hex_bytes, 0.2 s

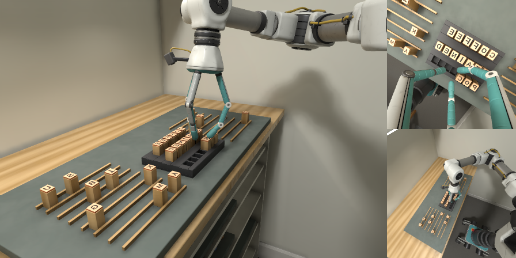R 13 249 612, -8 99 -15, 48 17 86, 32, tips 0 -22 200, 19 11 200, -20 11 199. Base. Camera 339, 0 36 93, 100 1 0

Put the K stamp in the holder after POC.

8985B884F800800800D0D800800800800800800800800800800800800
